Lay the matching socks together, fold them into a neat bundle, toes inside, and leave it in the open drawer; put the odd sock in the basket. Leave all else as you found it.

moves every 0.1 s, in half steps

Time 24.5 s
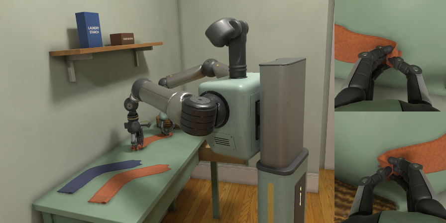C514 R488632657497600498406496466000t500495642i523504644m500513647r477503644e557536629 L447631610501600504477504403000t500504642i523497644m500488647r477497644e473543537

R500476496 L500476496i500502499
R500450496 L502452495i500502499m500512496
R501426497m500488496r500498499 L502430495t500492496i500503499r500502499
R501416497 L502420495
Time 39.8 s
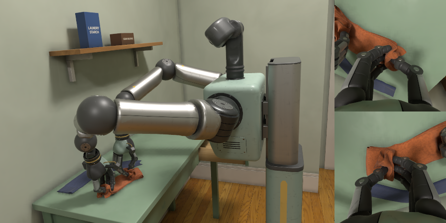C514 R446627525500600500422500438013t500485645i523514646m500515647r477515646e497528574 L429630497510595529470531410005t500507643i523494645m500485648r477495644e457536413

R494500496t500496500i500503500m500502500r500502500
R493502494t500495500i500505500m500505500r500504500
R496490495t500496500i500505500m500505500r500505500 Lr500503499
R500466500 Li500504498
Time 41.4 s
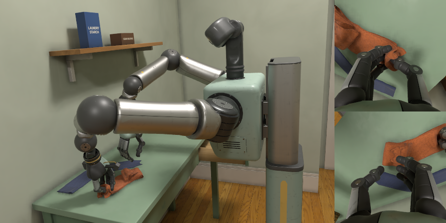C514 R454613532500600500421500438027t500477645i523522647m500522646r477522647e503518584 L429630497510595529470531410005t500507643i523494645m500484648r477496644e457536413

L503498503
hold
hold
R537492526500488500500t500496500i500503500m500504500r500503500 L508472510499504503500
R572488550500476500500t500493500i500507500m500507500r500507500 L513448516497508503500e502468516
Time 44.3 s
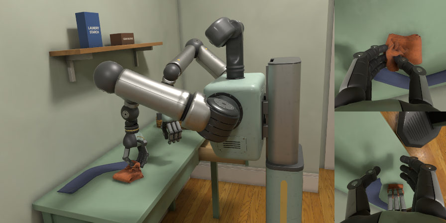C514 R494607561500600500556500417046t500468645i523531647m500531647r477531647e535509619 L456624534500600500419500442014t500518645i523485647m500486646r477485646e456520466

R502498499500482500500 L519482510t500506500i500493500m500492500r500493500
L520464513t500500499i500499500m500498500r500499500
L509452501t500502500i500498500m500497500r500498500
L492448481t500505500i500495500m500495500r500495500
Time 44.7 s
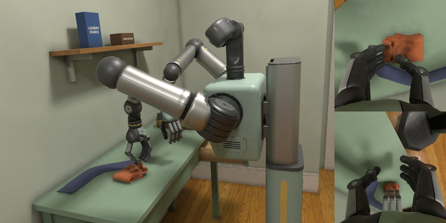C514 R494607561500600500562500422046t500468645i523531647m500531647r477531647e535509619 L459619536500600500419500442024t500522645i523480647m500480646r477480647e458516466

L470460454t500509500i500491500m500491500r500491500
R495498493 L454480428t500511500i500489500m500489500r500489500e496488432
R471498475 L446490416t500509500i500491500r500491500e498492425
R445498460500498500500 L446490414m500495500
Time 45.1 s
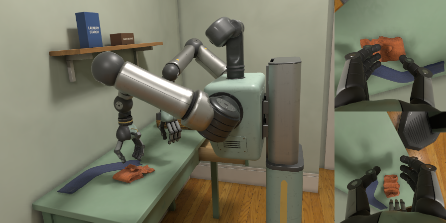C514 R492607559500600499562500422046t500468645i523531647m500531647r477531647e532508616 L450611522500600500419500442045t500532645i523470647m500469647r477469647e458513452

R433498452e442496443 L446490416
R431498452500498500500e445496440 L447490418
R431498452 L449490417
R433498452 L449490417
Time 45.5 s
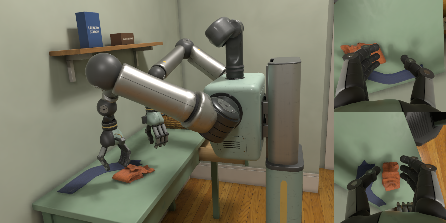C514 R476607548501600499563499423046t500468645i523531647m500531647r477531647e520508604 L438610504500600500419500442049t500534645i523467647m500467647r477467647e459513436

R434498454498498501500 L447488418e512502445
R432500454 L447490418e513502452
R432498454500498500500 L447490418e512504456
R434498454 L454492424
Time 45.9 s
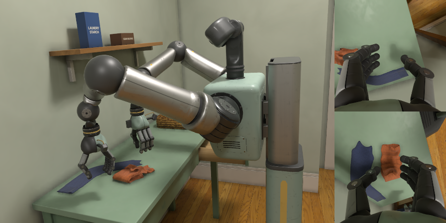C514 R461607538502600499564498423046t500468645i523531647m500531647r477531647e510510590 L425608485500600500419500442049t500534645i523467647m500467647r477467647e462514423

R434498454499498503500 L473492455
R438498458 L492496486
R465498478
R491498495
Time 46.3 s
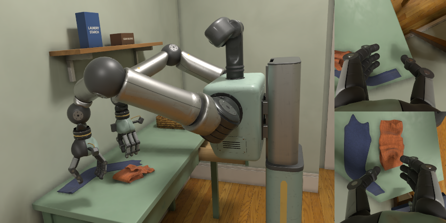C514 R448607529501600499565498424046t500468645i523531647m500531647r477531647e504513577 L421607479500600500419500442049t500534645i523467647m500467647r477467647e463514420

L503496503500500500500
hold
R504504498
R509530496500510500500
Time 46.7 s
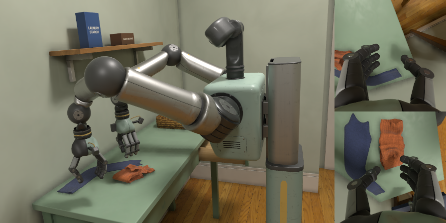C514 R448607529501600499565499424046t500468645i523531647m500531647r477531647e504513577 L422607479500600500419500442049t500534645i523467647m500467647r477467647e463514420

R516558496500520500500
R514568498500516500500e481540506
R507564501e482536499
R504558500e484534498
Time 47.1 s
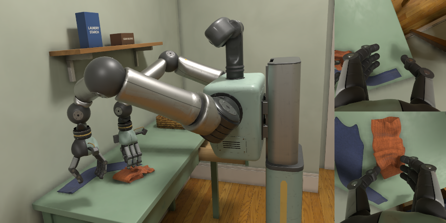C514 R450621528501600499557498418046t500468645i523531647m500531647r477531647e501520578 L421607479500600500419500442049t500534645i523467647m500467647r477467647e463515420

R504552498
R503540501
R503528501
R503514501
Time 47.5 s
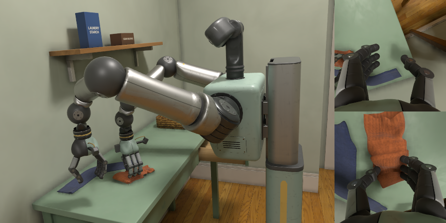C514 R450630528501600498557498418045t500468645i523530647m500531646r477531647e498526578 L422607479500600500419500442049t500534645i523467647m500467647r477467647e463515420

Ri500501500
hold
hold
Rt500503500i500497500m500497500r500497500
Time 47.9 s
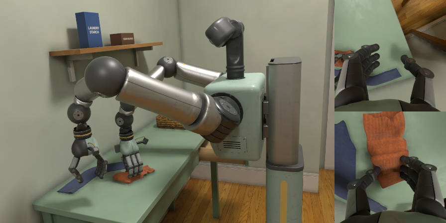C514 R450630528501600498557498418045t500468645i523530646m500531646r477531646e498526578 L422607479500600500419500442049t500534645i523467647m500467647r477467647e463515420

Rt500505500i500496500m500496500r500495500 L503498501
Ri500496500
Rt500505500i500496500m500496500r500495500
Rt500505500i500496500m500496500r500495500
Rt500505500i500496500
Rt500505500i500496500m500496500r500495500
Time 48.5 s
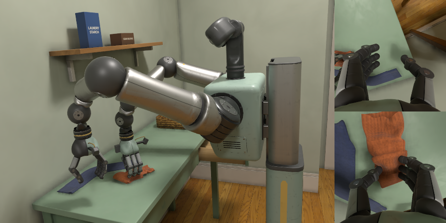C514 R450630528501600498557498418035t500473645i523526646m500526646r477525647e498526578 L422607479500600500419500442049t500534645i523467647m500467647r477467647e463515420

Rt500505500i500496500r500495500
Rt500506500i500496500m500496501r500495500
Rt500501499i500496500r500495500
Ri500495500m500496500r500495500
Rm500495500r500494500
Ri500495500m500495500r500494500
Rt500500501i500495500m500495500r500494500
Ri500495500m500495500r500493499
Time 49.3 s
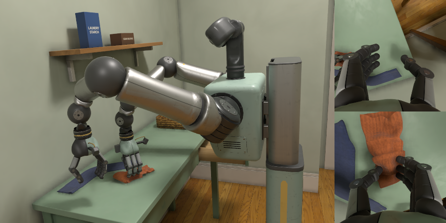C514 R450630527501600498557498418031t500472645i523521647m500521647r477519647e498526578 L422607479500600500419500442049t500534645i523467647m500467647r477467647e463515420

Ri500494500m500494500r500493499
R502508506t500501500i500494500
Ri500494500m500494500r500494500
Rt500501499i500493499m500494499r500494499
Ri500493499m500494499r500494499
Ri500493499m500494499r500493499
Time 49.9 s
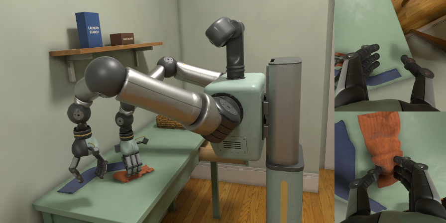C514 R450630527501600498557498418027t500471645i523516647m500516647r477514647e498526578 L422607479500600500419500442049t500534645i523467647m500467647r477467647e463515420

Rt500501500
Ri500494500m500495500r500494500
Rt500501500i500494500m500495500r500499500
Ri500498500m500495500
Ri500499499m500494499
Rt500504499i500496498m500497499r500497499
Rt500510498i500492498m500495498r500494498
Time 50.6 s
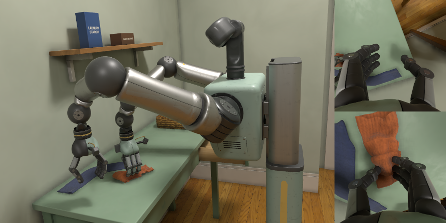C514 R450629527501600498557498418025t500469645i523512647m500512647r477512647e498526578 L422607479500600500419500442049t500534645i523467647m500467647r477467647e463515420

Rt500516496i500490497m500492497r500491497
Rt500517495i500490497m500491497r500491497
R502506506m500492497r500492497
R504502505i500492497m500492497r500492497
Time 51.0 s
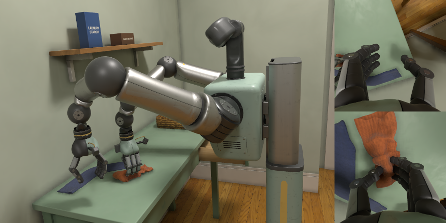C514 R450629528501600498557498418017t500475644i523508646m500510646r477508646e498526578 L422607479500600500419500442049t500534645i523467647m500467647r477467647e463515420

R503496503t500513496
R502490504
R503472503r500494498
R503444501t500512496i500494498m500492497r500494498
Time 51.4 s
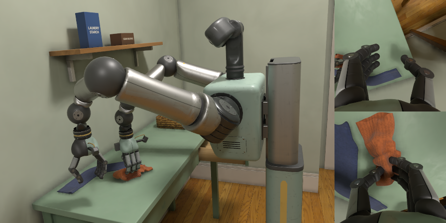C514 R450627528501600498557498418014t500478644i523505645m500509646r477505645e499524579 L421607479500600500419500442049t500534645i523467647m500467647r477467647e463515420

R503424501i500494498
R504418500
R504436500r500495498e516464491
R503470501m500492497
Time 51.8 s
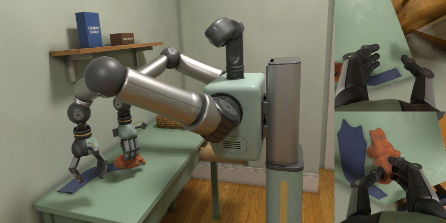C514 R450612528500600499557499418013t500478644i523504645m500509646r477504645e503515578 L422607479500600500419500442049t500534645i523467647m500467647r477467647e463514420

hold
hold
hold
Rt500512496
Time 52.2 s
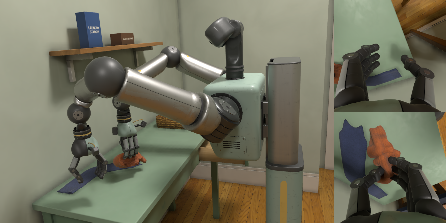C514 R450611528501600499557498418013t500478644i523504645m500508646r477504645e504515578 L421607479500600500419500442049t500534645i523467647m500467647r477467647e463515420

hold
hold
hold
hold
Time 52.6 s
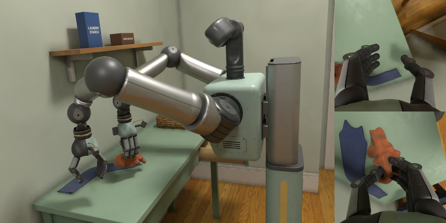C514 R450611528501600499557498418013t500478644i523504645m500508646r477504645e503515578 L422607479500600500419500442049t500534645i523467647m500467647r477467647e463515420

hold
hold
hold
hold
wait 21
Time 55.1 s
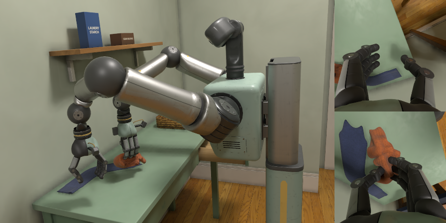C514 R450611528501600499557498418013t500478644i523504645m500508646r477504645e503515578 L422607479500600500419500442049t500534645i523467647m500467647r477467647e463515420

R503498503500486500500 L493500509500496500500
R506496504500470500500 L481500516500490500500
R506496504500464500500 L478502520500488500500
R506496504499466503500r500495498 L478502520500488500500
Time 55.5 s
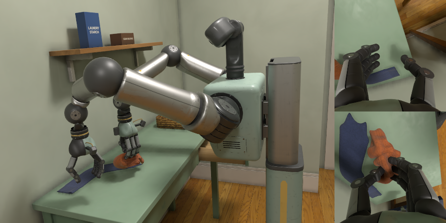C514 R451610529501600499571498429012t500479643i523504645m500508646r477504645e504513578 L418608482500600500422500437049t500534645i523467647m500467647r477467647e461515424

R508496503499466503500i500494497 L478502520502488499500
R508496503501464502500i500494498m500491497 L480502519502488499500
R508498503500464500500 L479500517500490500500
R506498504500466500500 L479502517500490500500
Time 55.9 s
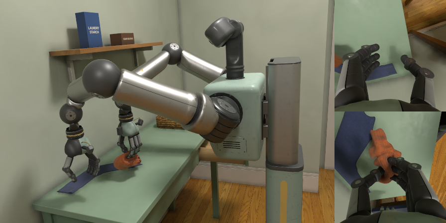C514 R452610529501600499587499451011t500479643i523503645m500508646r477503645e506511578 L413608486501600501428502431049t500534645i523467647m500467647r477467647e459516429

R506496504501466502500r500495498 L478502520500488500500
R508496503501466502500e507486491 L478502520500488500500
R508498503500466500500 L478500520500490500500
R508496503500464500500 L480500519502490499500
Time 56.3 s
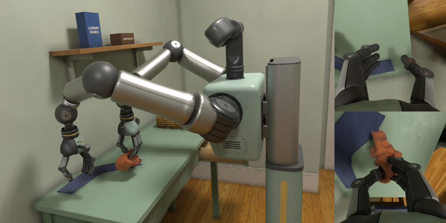C514 R453610530500600499597499475011t500479643i523502645m500507646r477502644e507508577 L407609490502600501434502425049t500534645i523467647m500467647r477467647e456518436

R506496504500464500500r500496499 L480502519502488499500
R506496504500466500500t500511496 L477502518501488502500
R508498503501466502500i500495498 L477502518501488502500e493506535
R508498503501466502500t500511496m500491497 L480500519500490500500
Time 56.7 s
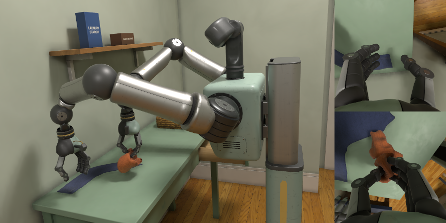C514 R453610530500600500600500502010t500480643i523501645m500507646r477501645e509506576 L401610494502600503441503419049t500534645i523467647m500467647r477467647e455520442

R508496503500466500500r500496498 L480500519500490500500
R506496504500468500500t500512496 L480502519502490499500
R505498502498480501500 L487500512500492500500
hold
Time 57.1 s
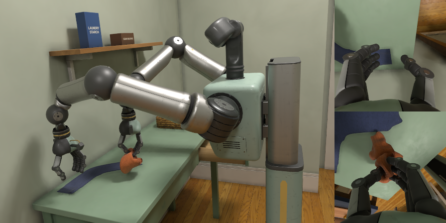C514 R454609531500600500597500523009t500480643i523501645m500507647r477501645e510504576 L397610498502600503447504415049t500534645i523467647m500467647r477467647e453522449

R503498501 L504498500
hold
R503498501
hold
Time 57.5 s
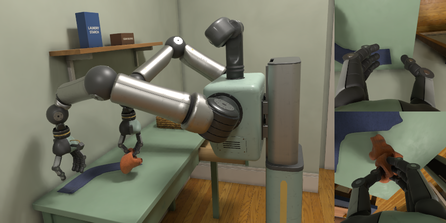C514 R454609531500600499597500523009t500480643i523501645m500507647r477501645e510504576 L397610497502600503447503415049t500534645i523467647m500467647r477467647e453521449

hold
hold
hold
B500500499
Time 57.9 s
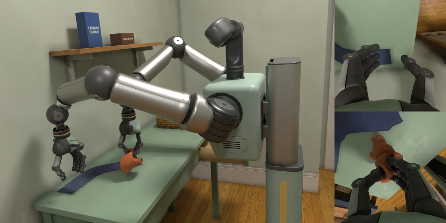C514 R454609531500600499597500523009t500480643i523501645m500507647r477501645e510504576 L397610497502600503447503415049t500534645i523467647m500467647r477467647e453521449

B500500489
B500500473
B500500456
B500500444
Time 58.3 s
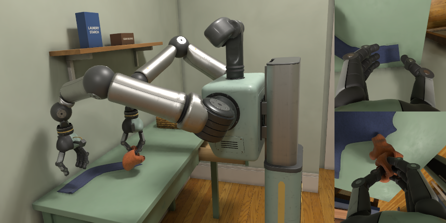C514 R457609540500600500599500516009t500480643i523501645m500507647r477501645e516504581 L397611510502600503441504420049t500534645i523467647m500467647r477467647e450521458

B501499438
B501499437
B500500443
B500500456
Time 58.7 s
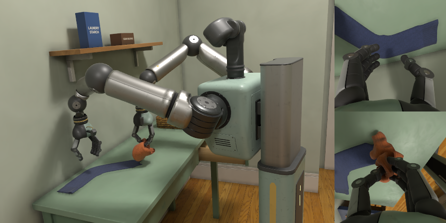C514 R467609561500600499600500497009t500480643i523501645m500507647r477501645e532504590 L403611543503600502427503432049t500534645i523467647m500467647r477467647e444521481

Rr500496498 B500500470
hold
R502498499502500499500
Rm500490496
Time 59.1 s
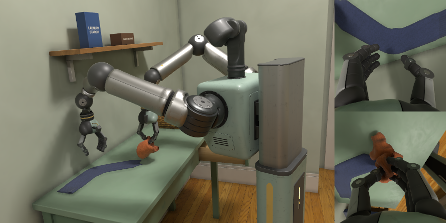C514 R470609566500600500600500492009t500480643i523501645m500507647r477501645e537504591 L405610552503600502423503436049t500534645i523467647m500467647r477467647e444521488

hold
hold
hold
hold
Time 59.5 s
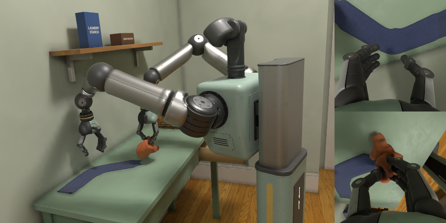C514 R470609566500600500600500492009t500480643i523501645m500507647r477501645e537504591 L405610552503600502423503436049t500534645i523467647m500467647r477467647e444521488

hold
hold
hold
hold
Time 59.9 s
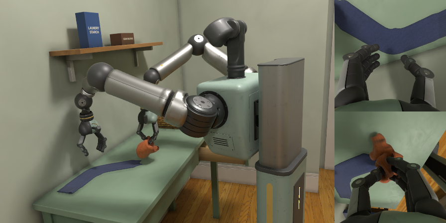C514 R470609566500600500600500492009t500480643i523501645m500507647r477501645e537504591 L405611552503600502423503436049t500534645i523467647m500467647r477467647e444522488

hold
hold
hold
hold
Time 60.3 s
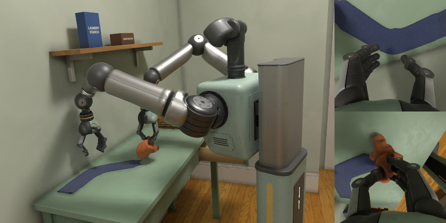C514 R470609566500600500600500492009t500480643i523501645m500507647r477501645e537504591 L405611552503600502423503436049t500534645i523467647m500467647r477467647e444521488

hold
hold
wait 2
L501538497500498500500
L498576494
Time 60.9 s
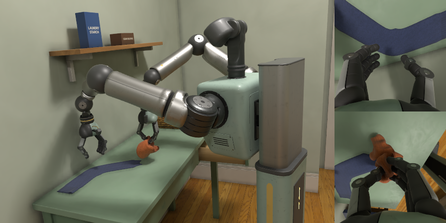C514 R470609566500600500600500492009t500480643i523501645m500507647r477501645e537504591 L405616551503600502424503435049t500534645i523467647m500467647r477467647e443523488

L498584494500498500500e479558502
L499568498e484552502
L504552498
L504536500
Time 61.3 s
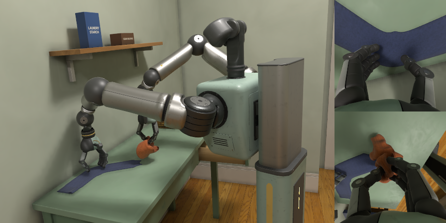C514 R470609566500600500600500492009t500480643i523501645m500507647r477501645e537504591 L404631551503600502424504435049t500534645i523467647m500467647r477467647e439533488

L504518500
hold
hold
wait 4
Li500501500
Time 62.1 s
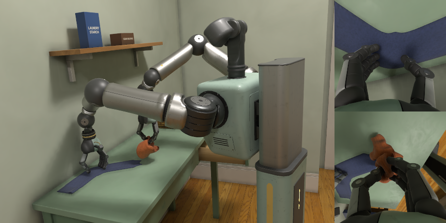C514 R470609566500600500600500492009t500480643i523501645m500507647r477501645e536504591 L404632551502600502425503434049t500534645i523467647m500467647r477467647e439535488

L502502499t500495499i500503499m500503499r500503499
Lt500489498i500506499m500506499r500506499
Lt500484497i500508499m500508499r500508499
L504500500t500486497i500508499m500508499r500508499
